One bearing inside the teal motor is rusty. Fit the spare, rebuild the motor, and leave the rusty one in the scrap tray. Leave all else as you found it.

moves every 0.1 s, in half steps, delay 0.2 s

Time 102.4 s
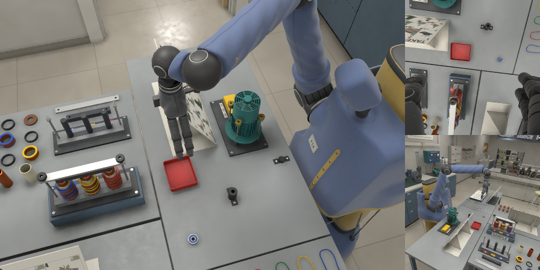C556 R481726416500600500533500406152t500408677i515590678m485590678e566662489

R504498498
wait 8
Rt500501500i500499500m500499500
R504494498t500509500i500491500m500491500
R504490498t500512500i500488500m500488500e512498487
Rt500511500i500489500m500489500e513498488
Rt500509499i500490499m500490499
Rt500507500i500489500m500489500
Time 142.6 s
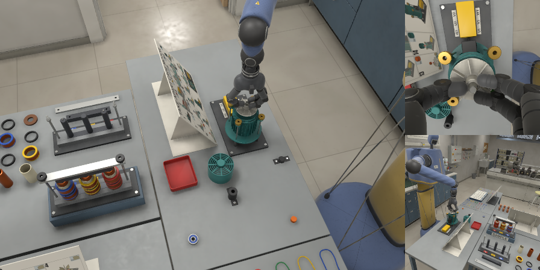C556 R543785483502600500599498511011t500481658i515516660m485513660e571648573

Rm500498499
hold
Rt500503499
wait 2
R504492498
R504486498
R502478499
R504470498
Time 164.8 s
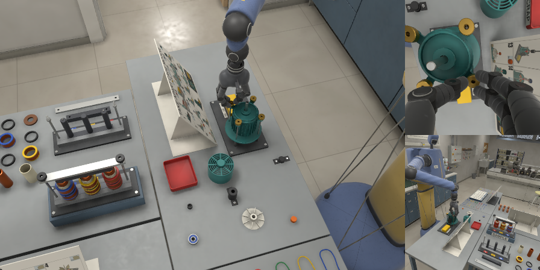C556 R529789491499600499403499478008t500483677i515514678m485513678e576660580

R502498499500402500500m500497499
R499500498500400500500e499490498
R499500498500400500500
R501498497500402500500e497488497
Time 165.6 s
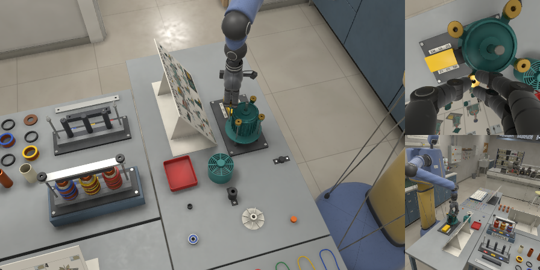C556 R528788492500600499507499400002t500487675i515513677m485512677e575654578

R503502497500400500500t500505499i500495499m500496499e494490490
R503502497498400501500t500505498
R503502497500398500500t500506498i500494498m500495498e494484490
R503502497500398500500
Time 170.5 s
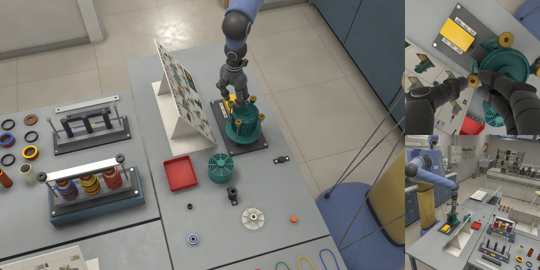C556 R529787491500600499562500422015t500480677i515518678m485518678e575656579

R506502500502598499500
R502494499500594500500
R504496498500592500500
R504498498500594500500
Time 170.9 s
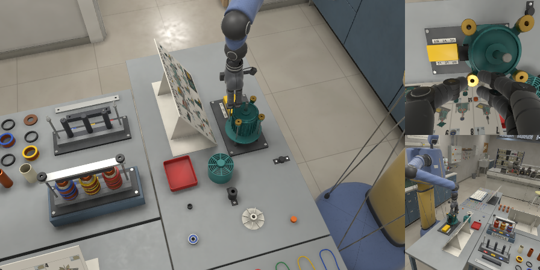C556 R529787491500600500497500400015t500480677i515518678m485518678e576660580

R503498497502596499500
R503498497502598499500e493484494
R503498497501598502500
R501496497501598502500e501498502
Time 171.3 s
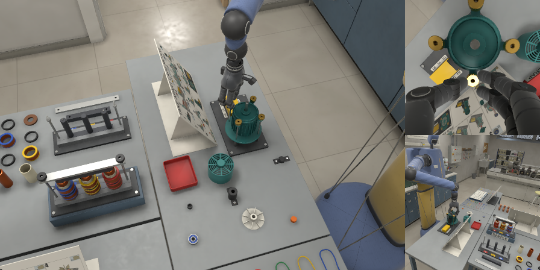C556 R529787491500600500434500425015t500480677i515518678m485518678e576661580

R503500501500598500500
R502498499500598500500
R502498499500566500500
R504498498500528500500
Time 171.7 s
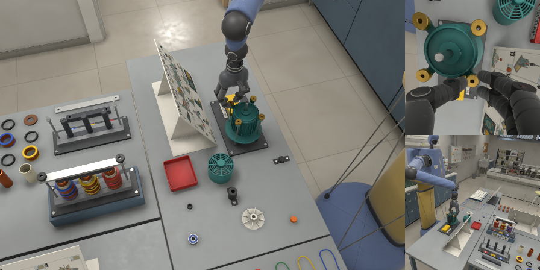C556 R528788491500600500401500486015t500480677i515518678m485518678e576663580

hold
hold
R501496497500498500500t500503500i500497500m500497500
Rt500505500i500495500m500495500
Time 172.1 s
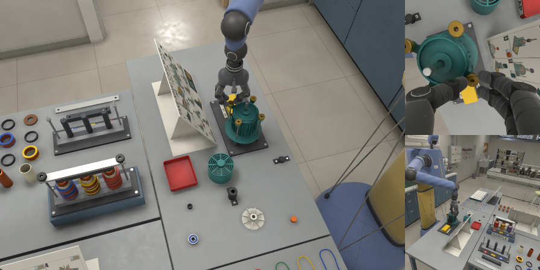C556 R529788491500600500400500508015t500480677i515518678m485518678e576664580

R504498498500496500500t500505500i500495500m500495500
R504498498500492500500t500505500i500494500m500495500e500496500
R504498498500480500500t500505500i500494500m500495500e497494497
R502496499500464500500t500506500i500494500m500495500
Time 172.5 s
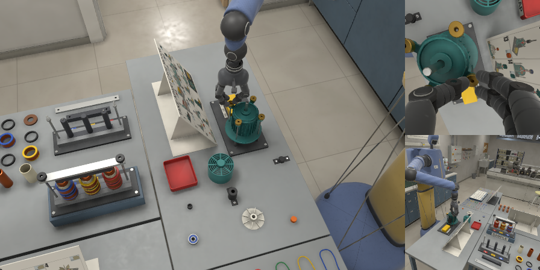C556 R529788491500600500400500505006t500485677i515513678m485514678e576663580

R502498499500438500500t500506500m500495500
R502498499500414500500t500505497i500496497m500497498e497492499
R502500499501404502500t500508495i500492495m500494496
R502500499501402502500t500511494i500489495m500491495e497486499
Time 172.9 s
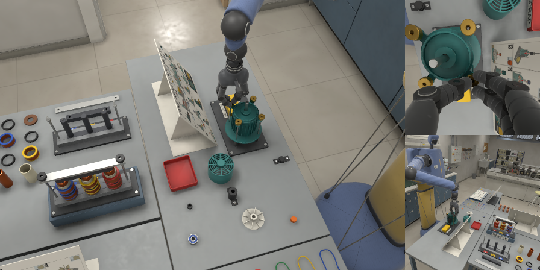C556 R529787491500600500404500472000t500489678i515510680m485510679e576661580

R502498499500400500500i500489495
R502498499500402500500t500511495
R502498499500402500500e498490496
R502498499500402500500
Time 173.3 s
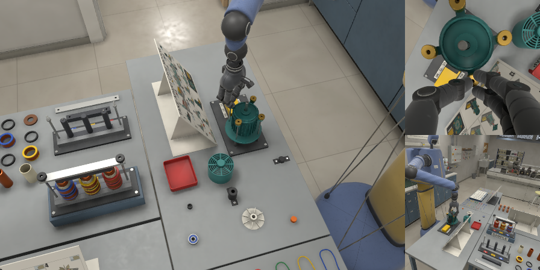C556 R529787491500600500446500416000t500489676i515510679m485510678e575659579

R502498499500400500500
R502498499500402500500e495486493
R504498498500402500500
R504498498500402500500
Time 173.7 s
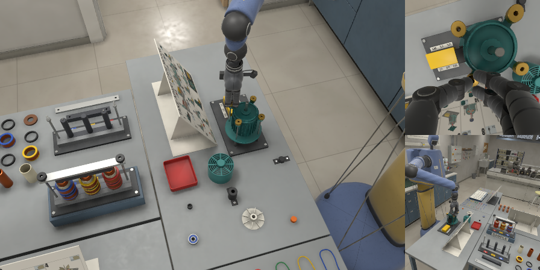C556 R529787491500600500514500401000t500489676i515510679m485510678e574656578

R502498499498402501500e498486494
R502498499498400501500
R504498498500400500500
R504498498500402500500e494490491
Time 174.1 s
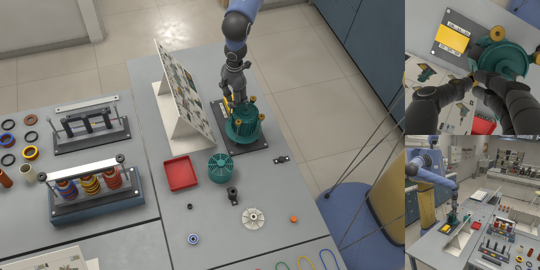C556 R529787491500600500576500434000t500489676i515511679m485510678e574652577

R504498498500404500500
R504498498500402500500e498486494
R504498498500402500500
R504498498500398500500e497482493
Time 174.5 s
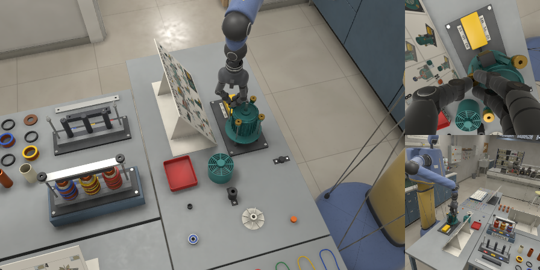C556 R529787491500600500600500499000t500489676i515511679m485510678e573649575

R502498499500398500500
R502498499500398500500
R504498498500398500500e497484493
R504498498500398500500
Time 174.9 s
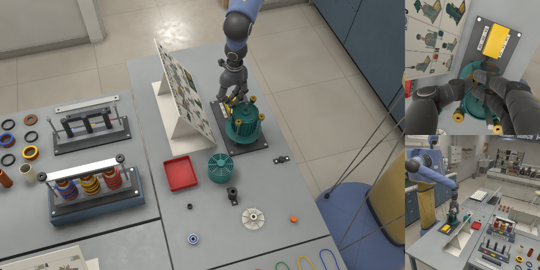C556 R529787491500600500574500567000t500489676i515511679m485510678e572645573

R502498499500398500500e495480489
R502498499500398500500
R504498498500398500500
R503498497500398500500e495480487
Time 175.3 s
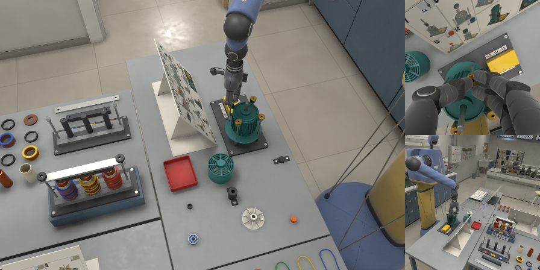C556 R529787491500600500509500600000t500489676i515510678m485510678e571640571

R504498498500396500500
R503498497500398500500
R504498498500414500500e494482485
R502498499500452500500
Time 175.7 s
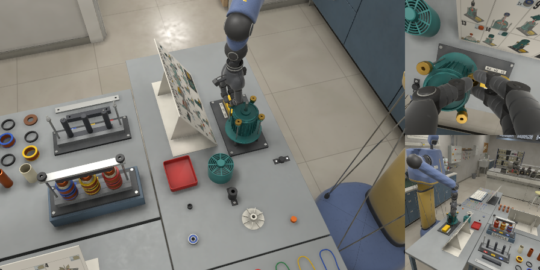C556 R529787491500600500439500580000t500489676i515511678m485510678e570636568

R502498499500484500500
hold
hold
R503498497500504500500t500510496i500490496m500492497e500514504
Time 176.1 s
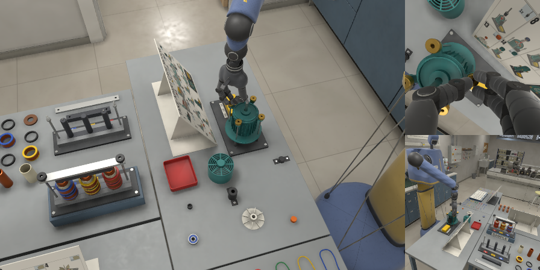C556 R529787491500600500418500557000t500489676i515510678m485510678e570634567

R503496497500508500500t500504498i500496498m500497498e503524514
R503496497500520500500t500496500i500503499m500503500e505546524
R503496497500536500500t500493501i500506500m500507500e512556536
R502494499501564502500t500492501i500507500m500507500
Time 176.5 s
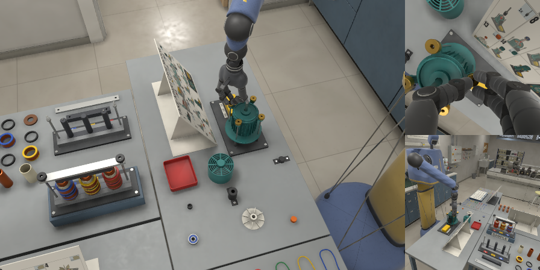C556 R529787491500600500420500560000t500489676i515511678m485510678e571638570

R502496499501586502500i500505500
R503494497500596500500t500498500i500502500m500502500
R504498498500600500500
R504498498500600500500
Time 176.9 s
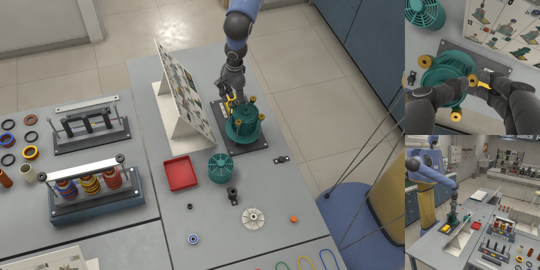C556 R529787491500600500459500591013t500482677i515517678m485517678e573645574

R502498499502598499500e500518504
R501498497502598499500
R501496497501598502500
R504498498501598502500e506520510
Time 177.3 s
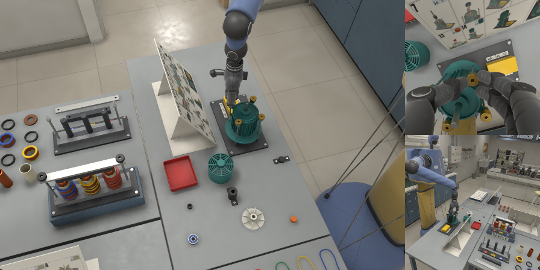C556 R529787491500600500529500596013t500482676i515517678m485517678e573649575

R504496498500600500500
R504496498500600500500
R502496499500598500500e502514504
R502498499500598500500
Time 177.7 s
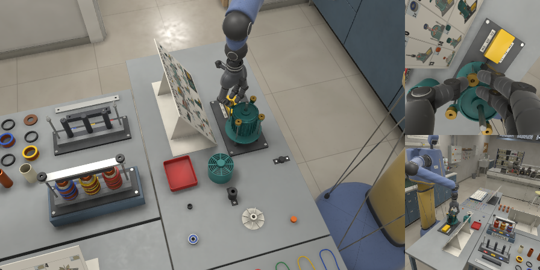C556 R529787491500600500585500553013t500482676i515517678m485517678e574653578

R501498497500598500500
R504500498502600499500
R503496497502600499500e502512504
R504496498500598500500
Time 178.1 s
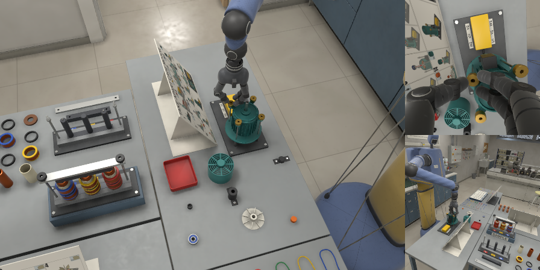C556 R529787491500600500599500484013t500482676i515517678m485517678e575656579

R503496497501594502500
R502496499500594500500
R504498498502594499500e497496499
R502496499502596499500
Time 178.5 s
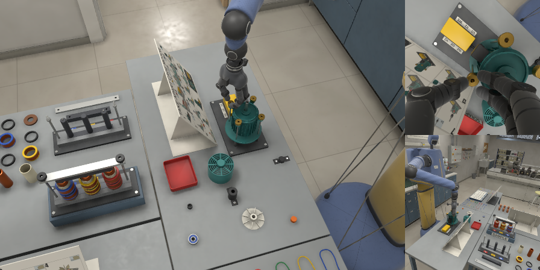C556 R529787491500600500565500424013t500482676i515517678m485517678e575659580

R501496497500598500500
R504500500500598500500
R502496499501598502500e502510506
R502496499500598500500
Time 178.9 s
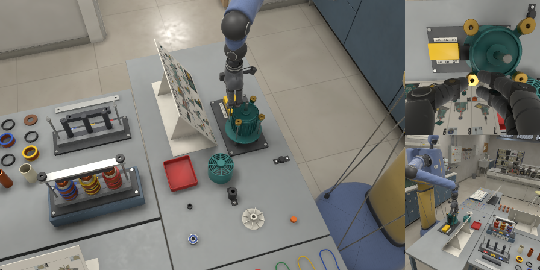C556 R529787491500600500501500400013t500482676i515517678m485517678e576661580

R503496497500600500500
R504498498500600500500e502516504
R504498498500598500500
R502498499500598500500
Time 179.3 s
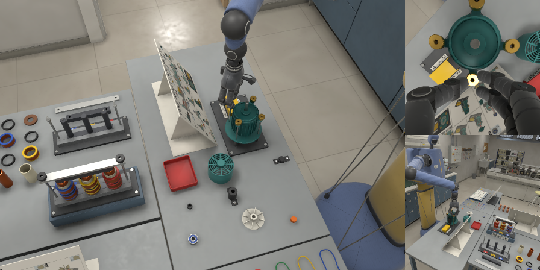C556 R529787491500600500435500424013t500482676i515517678m485517678e576663580

R504500498502598499500e500512500
R503500497502598499500
R503498497500574500500
R504496498501534502500
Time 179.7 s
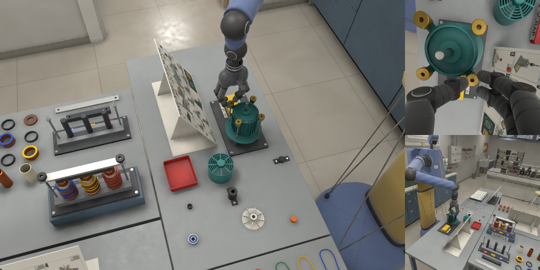C556 R529787491500600500401500486013t500482676i515517678m485517678e576665580

R504496498501508502500
hold
R501498497500500500500i500499500
Rt500505500i500495500m500496500
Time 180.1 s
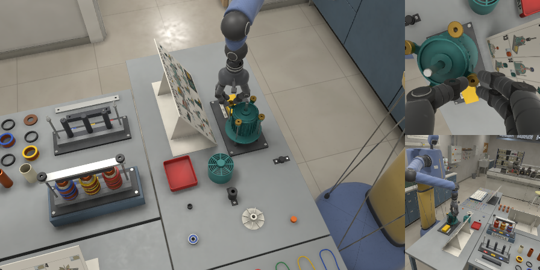C556 R529787491500600500400500510013t500482676i515517678m485517678e577666581

hold
R502496499500498500500i500495500m500496500
R502496499500496500500t500498500i500495500m500496500
R502498499500486500500t500498500i500495500m500496500
